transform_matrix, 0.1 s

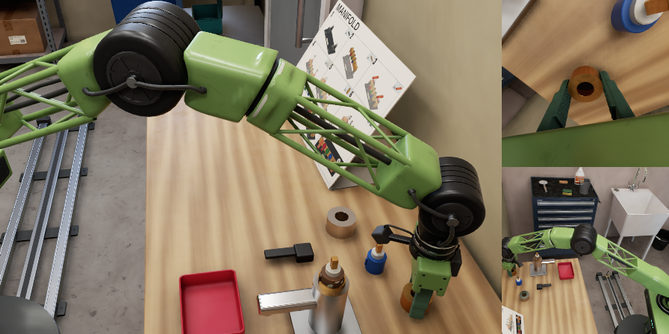R 1113 -76 889, 1 -1 -100, 7 100 -1, 48. Camera 908 -646 1616, -11 77 -63, 99 15 0
matrix: -0.997 0.075 0.006 1.113 0.075 0.997 -0.010 -0.076 -0.007 -0.010 -1.000 0.889; gripper: 0.048

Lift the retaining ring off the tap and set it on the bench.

matrix: -0.998 0.070 0.006 1.113 0.070 0.997 -0.010 -0.076 -0.007 -0.010 -1.000 0.886; gripper: 0.039
